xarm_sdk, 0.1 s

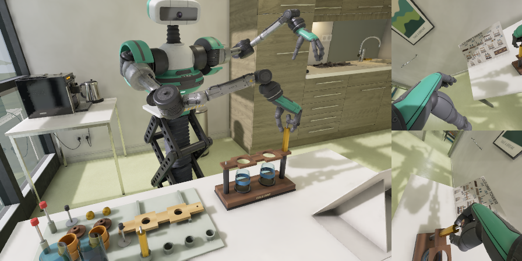R 559 123 988, -1 0 -100, 77 64 -1, 11, tips 15 28 124, 15 65 125, 7 45 69, -10 41 62, -22 41 56. L 410 489 1205, 0 0 -100, -100 1 0, 96, tips 15 12 123, 21 -106 124, 4 -106 125, -13 -107 122, -28 -104 102. Base. Camera 952 -597 1309, -74 55 -38, 62 79 -5
right.set_servo_cartesian([558.5, 122.8, 987.7, -179.6, -0.4, 130.1])
right.set_gripper_position(101)
right.move_thumb(14.8, 28.4, 123.6)
right.move_index(15.1, 64.9, 125.3)
right.move_middle(6.7, 44.7, 69.2)
right.move_ring(-9.6, 41.0, 61.9)
right.move_little(-21.5, 40.6, 55.5)
left.set_servo_cartesian([410.4, 489.3, 1205.2, 179.7, 0.0, -90.5])
left.set_gripper_position(850)
left.move_thumb(15.1, 12.0, 123.1)
left.move_index(21.1, -105.7, 124.2)
left.move_middle(4.0, -106.2, 125.3)
left.move_ring(-12.5, -106.9, 121.6)
left.move_little(-28.1, -104.4, 102.2)
base.move(0.0, 0.0, 0.0)

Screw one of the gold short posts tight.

right.set_servo_cartesian([558.5, 122.9, 987.9, -179.6, -0.4, 130.0])
right.set_gripper_position(117)
right.move_thumb(6.8, 27.4, 123.6)
right.move_index(22.1, 64.9, 125.3)
right.move_middle(6.7, 44.7, 68.3)
right.move_ring(-9.7, 41.0, 62.0)
right.move_little(-20.9, 40.6, 54.7)
left.set_servo_cartesian([410.3, 489.3, 1205.2, 179.7, 0.0, -90.5])
